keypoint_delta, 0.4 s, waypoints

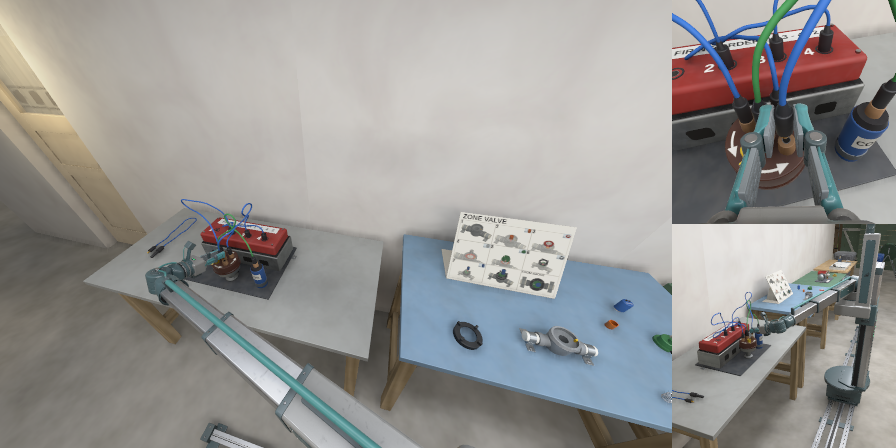R -499 697 664, 42 33 85, 90 0 -44, 17. Base. Camera 901, 0 63 78, 100 0 0

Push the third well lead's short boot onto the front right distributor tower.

R501504500516501492485501508 B500501500
